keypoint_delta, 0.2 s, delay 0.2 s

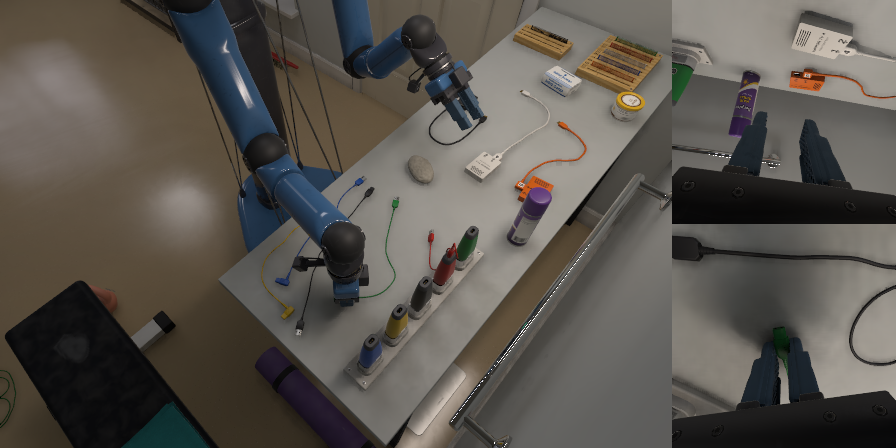R -17 888 406, 0 100 0, -5 0 100, 14. L 277 727 770, 55 65 -53, 69 0 72, 36. Camera 900, -4 83 56, 100 4 0

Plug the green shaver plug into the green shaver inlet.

R493493508509498502510500473 L500500498501501501501501501
